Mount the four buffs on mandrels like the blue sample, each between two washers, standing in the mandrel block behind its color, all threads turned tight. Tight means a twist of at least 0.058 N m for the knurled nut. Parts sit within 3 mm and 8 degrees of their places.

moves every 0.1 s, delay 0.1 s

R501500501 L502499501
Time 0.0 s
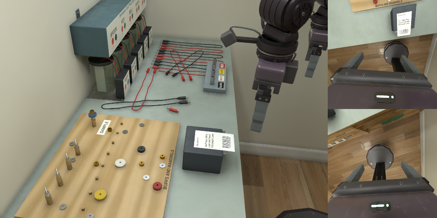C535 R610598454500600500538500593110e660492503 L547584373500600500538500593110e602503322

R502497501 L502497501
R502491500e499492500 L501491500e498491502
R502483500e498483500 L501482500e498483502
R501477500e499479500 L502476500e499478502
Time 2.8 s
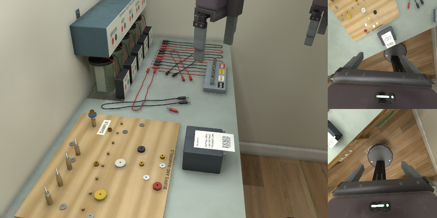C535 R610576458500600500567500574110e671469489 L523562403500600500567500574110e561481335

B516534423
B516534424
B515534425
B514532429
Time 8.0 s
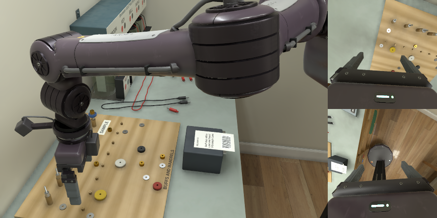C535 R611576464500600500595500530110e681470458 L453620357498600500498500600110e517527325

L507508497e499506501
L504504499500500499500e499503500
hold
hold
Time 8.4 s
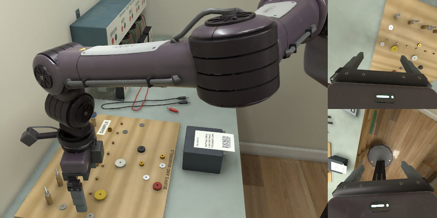C535 R611576464500600500595500530110e680469458 L455624357500600500497500600110e517530325

L502499499
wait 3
L502498499
hold
hold
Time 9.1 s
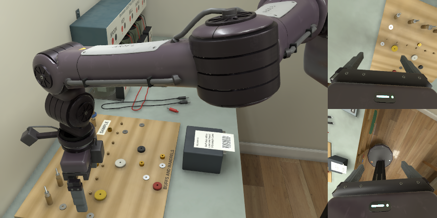C535 R611576464500600500595500530110e680469458 L455624356500600500497500600110e517530325

hold
L501502499e497493503
L499515499e492493506
L499527500
L498534500
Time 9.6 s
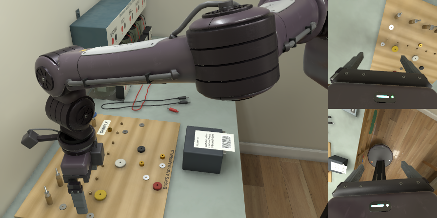C535 R611576464500600500595500530110e681470458 L455627356500600500497500600110e516528326

L497535499500500501460
L498529499500500501460
L500522500500500501460
L501514500
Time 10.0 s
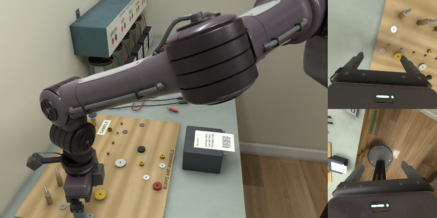C535 R611576464500600500595500530110e680469458 L453642356500600500497500600110e511533329

L501508499500499500460
L501503499500499500460
L501500500500500500460
L501499500500500500460
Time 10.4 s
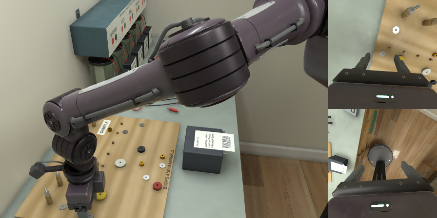C535 R611576464500600500595500530110e681469458 L453646356500600500496500600070e509534331

L501499499500500500464
hold
hold
hold
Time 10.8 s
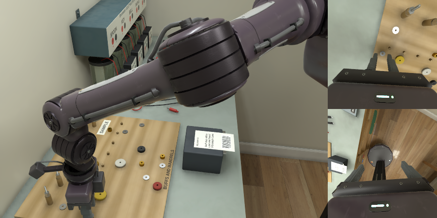C535 R611576464500600500595500530110e681469458 L453646356500600500496500600027e509534331

L500503500
L500507499
L500510499
L501510499
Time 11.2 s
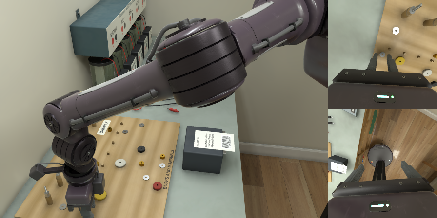C535 R611576464500600500595500530110e681469458 L453648356500600500496500600027e508535332

L501507500
L501504500
L501503500500500501473
hold
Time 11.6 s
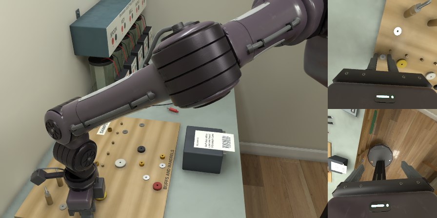C535 R611576464500600500595500530110e680469458 L453651356500600500496500600027e507536333

hold
hold
hold
hold
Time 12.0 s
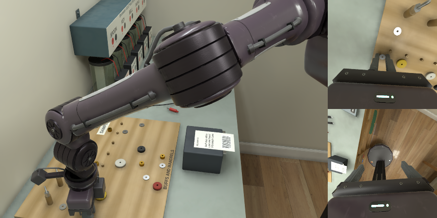C535 R611576464500600500595500530110e680469458 L453651356500600500496500600016e507536333

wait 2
L501497500
L501489500
L499476500500496500500
L495465501500491500500e505495494
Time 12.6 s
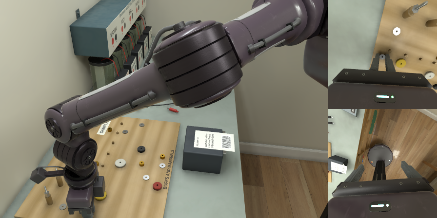C535 R611576464500600500595500530110e680469458 L452650356499600500496500600016e508535332

L480464507500485500500
L465469513501480500500
L458479516500480499500
L459490515500482499500
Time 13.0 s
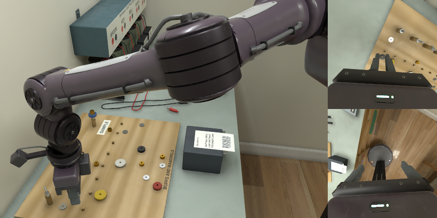C535 R612576464500600500595500530110e680469458 L441634360499600500471500596016e502534338

L466497513500486500500
L476499509500489501500
L486500505500492501500
L494502501500495501500
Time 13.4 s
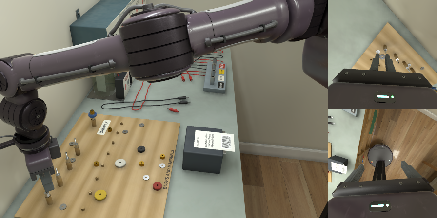C535 R611576464500600500595500530110e681469458 L428633365500600500453500588016e495535348

L498501500
hold
hold
hold
